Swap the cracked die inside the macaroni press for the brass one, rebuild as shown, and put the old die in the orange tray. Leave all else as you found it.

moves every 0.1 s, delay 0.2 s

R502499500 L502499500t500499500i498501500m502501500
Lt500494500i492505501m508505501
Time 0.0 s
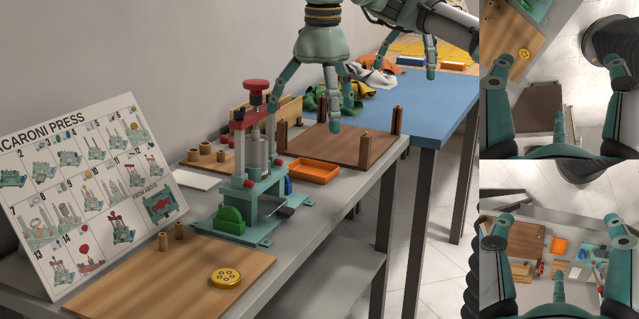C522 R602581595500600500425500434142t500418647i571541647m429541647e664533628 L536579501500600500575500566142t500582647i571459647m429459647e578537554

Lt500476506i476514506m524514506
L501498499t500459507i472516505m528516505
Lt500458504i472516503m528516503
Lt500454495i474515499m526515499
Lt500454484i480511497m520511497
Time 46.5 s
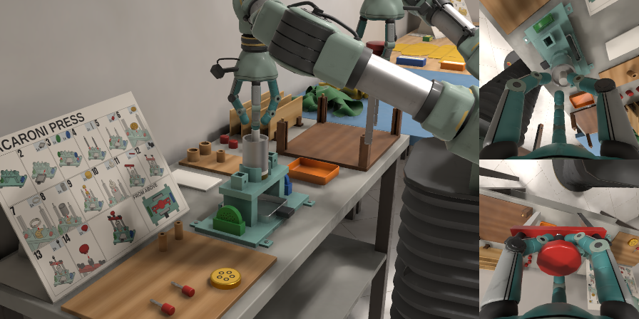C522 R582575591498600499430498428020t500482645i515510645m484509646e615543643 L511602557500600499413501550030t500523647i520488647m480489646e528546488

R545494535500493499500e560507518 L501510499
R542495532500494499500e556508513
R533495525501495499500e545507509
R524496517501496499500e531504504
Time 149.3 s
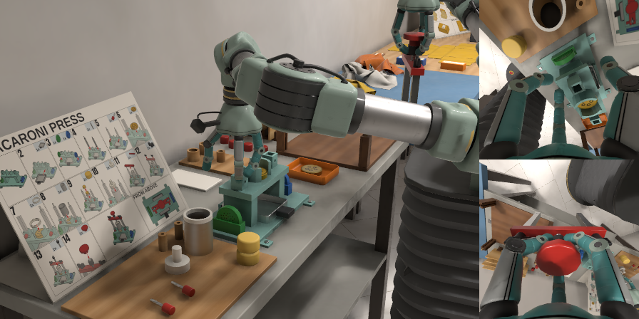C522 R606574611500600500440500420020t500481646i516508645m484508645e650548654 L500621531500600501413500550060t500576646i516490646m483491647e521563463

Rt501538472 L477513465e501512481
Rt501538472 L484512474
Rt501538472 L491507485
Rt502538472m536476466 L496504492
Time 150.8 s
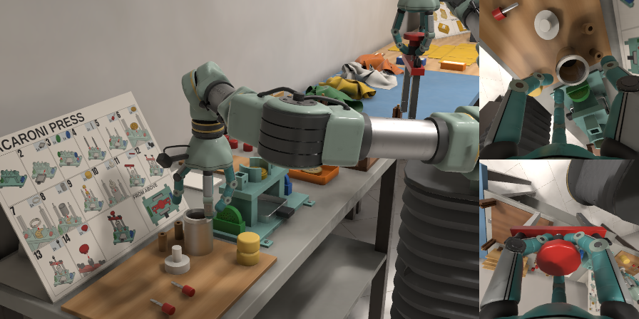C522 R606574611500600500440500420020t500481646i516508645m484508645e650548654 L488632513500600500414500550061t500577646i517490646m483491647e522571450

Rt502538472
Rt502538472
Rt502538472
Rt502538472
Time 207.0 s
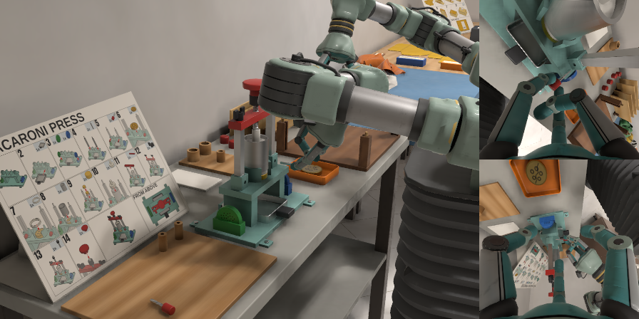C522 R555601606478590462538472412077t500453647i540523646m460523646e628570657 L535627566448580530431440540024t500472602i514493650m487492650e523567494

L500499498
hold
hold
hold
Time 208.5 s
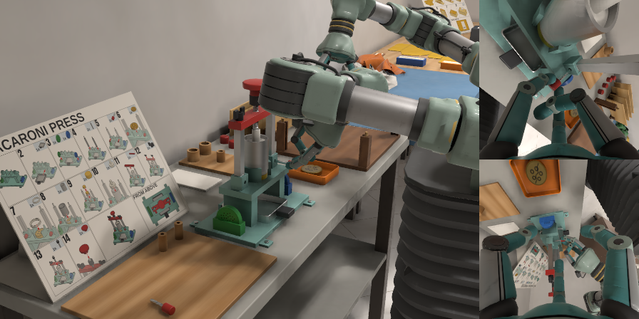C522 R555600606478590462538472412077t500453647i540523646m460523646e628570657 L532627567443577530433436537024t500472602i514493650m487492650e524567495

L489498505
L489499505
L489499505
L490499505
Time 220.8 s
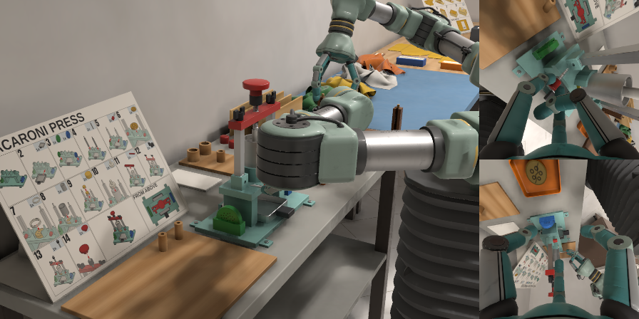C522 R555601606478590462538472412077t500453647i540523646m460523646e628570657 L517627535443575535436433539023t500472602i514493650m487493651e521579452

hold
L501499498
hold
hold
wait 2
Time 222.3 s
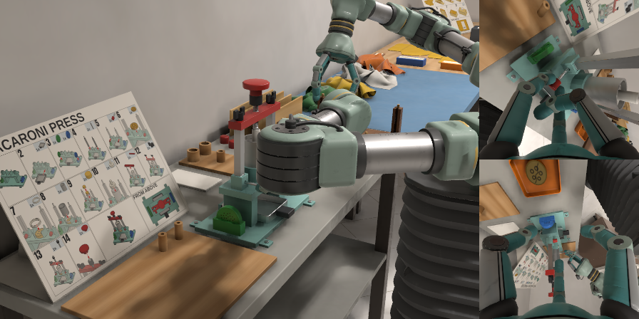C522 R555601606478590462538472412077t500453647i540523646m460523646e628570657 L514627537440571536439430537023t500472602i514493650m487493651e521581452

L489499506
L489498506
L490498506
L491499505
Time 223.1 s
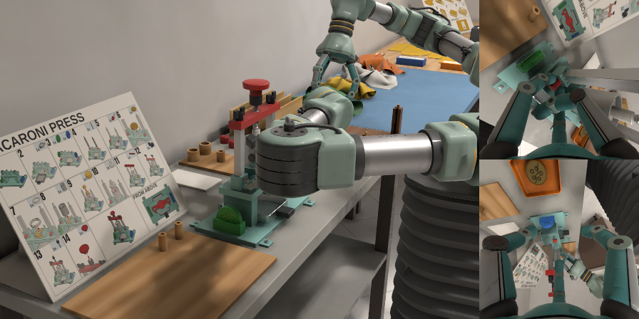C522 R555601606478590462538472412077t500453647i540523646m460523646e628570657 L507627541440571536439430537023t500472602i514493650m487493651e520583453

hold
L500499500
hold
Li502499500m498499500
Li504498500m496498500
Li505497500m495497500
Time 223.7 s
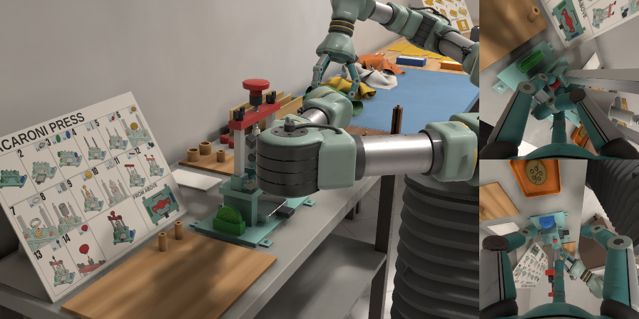C522 R555601606478590462538472412077t500453647i540523646m460523646e628570657 L507627541440571536439430537023t500472602i514492650m487493651e520583453

Li503498500
Li501499499m499499499
Li501499499m498499499
Li502499499m497498499
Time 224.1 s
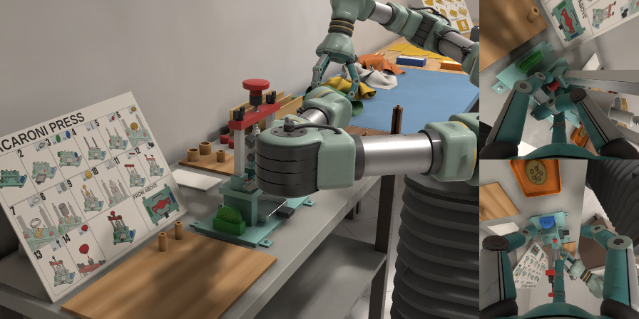C522 R554601606478590462538472412077t500453647i540523646m460523646e628570657 L507627541440571536439430537030t500472602i518490650m483490651e520583453

Li502499499m497498499
Li501499499m499499499
Li500500498m500500498
Li499500498m501501498
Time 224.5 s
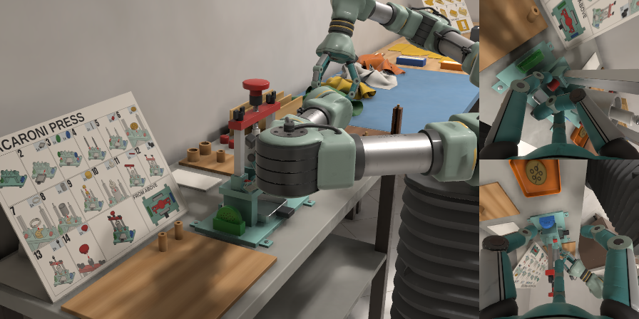C522 R555601606478590462538472412077t500453647i540523646m460523646e628570657 L507627541440571536439430537033t500472602i519489649m480489649e520583453

Lm501501498
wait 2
L508493495
L515488489500501500500
L518481480499501498500
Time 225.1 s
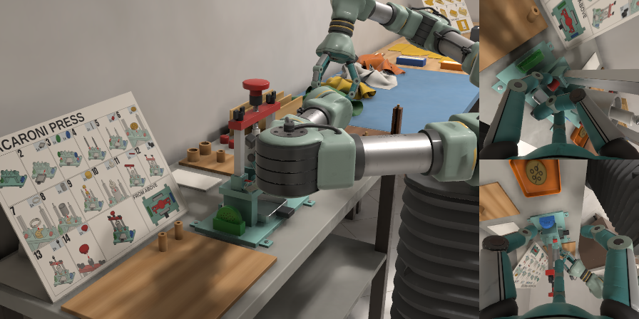C522 R555601606478590462538472412077t500453647i540523646m460523646e628570657 L507627541440571536439430537031t500472602i518489647m482490646e520583453

L515478472497502496500
L508474462495503493500
L501473455493504490500
L497471451492504489500
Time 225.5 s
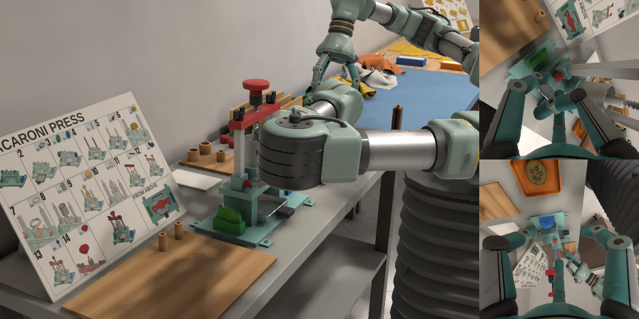C522 R555601606478590462538472412077t500453647i540523646m460523646e628570657 L512622535442573536438432539031t500472602i518489647m482490646e522577448

L496471450492505488500
L496472451492505489500
L496473454493505489500
L497477462494504491500
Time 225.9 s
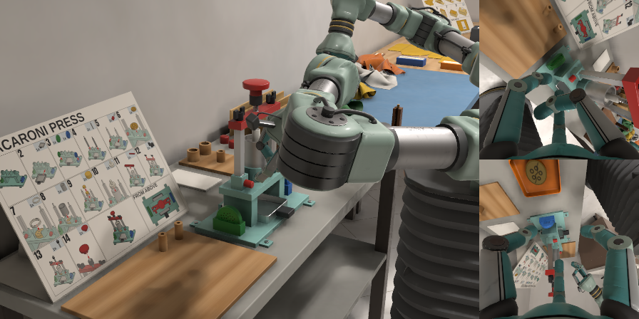C522 R555601606478590462538472412077t500453647i540523646m460523646e628570657 L512612518454583532433444548031t500472602i518489647m482490646e529569430

L498482471495503493500
L500490483
hold
hold
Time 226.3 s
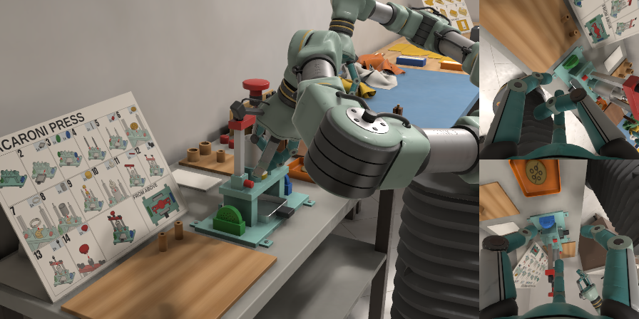C522 R555601605478590462538472412077t500453647i540523646m460523646e628570657 L511604503466590528430456556031t500472602i518489647m482490646e536566418

hold
hold
hold
hold
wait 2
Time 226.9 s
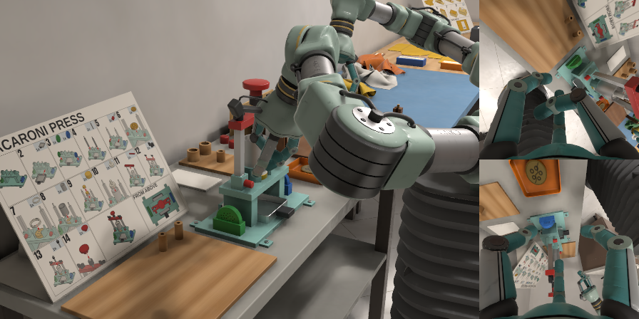C522 R554601606478590462538472412077t500453647i540523646m460523646e628570657 L511603501467590526429457557031t500472602i518489647m482490646e537566417

hold
hold
hold
hold
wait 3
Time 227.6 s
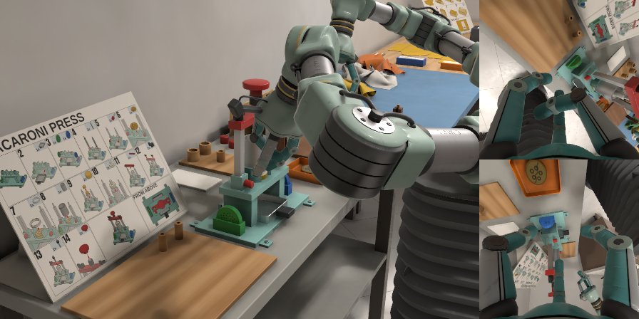C522 R555601606478590462538472412077t500453647i540523646m460523646e628570657 L511603501467590526429457557031t500472602i518489647m482490646e537565418

hold
hold
hold
hold
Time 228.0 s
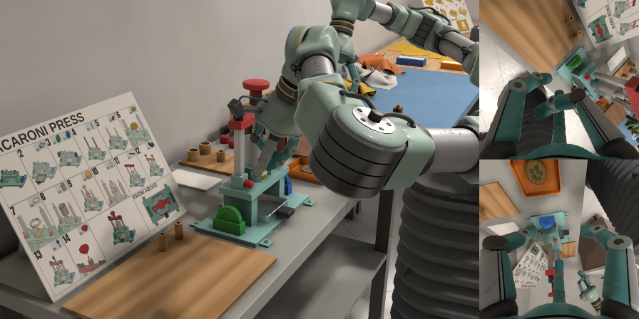C522 R555601606478590462538472412077t500453647i540523646m460523646e628570657 L511603501467590526429457557031t500472602i518489647m482490646e537565418

done
